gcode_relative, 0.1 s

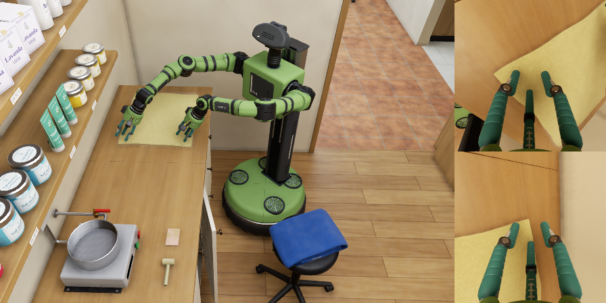R 762 -312 945, 59 -15 -79, 77 -19 61, 43. L 547 -112 945, 36 -35 -87, 62 -61 50, 43. Camera 1310 991 2153, -49 -51 -71, -73 69 1

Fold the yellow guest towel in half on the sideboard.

T1 G91 G1 X0.1 Y0.1 Z-1.2
T2 G91 G1 X1.1 Y0.2 Z-1.4
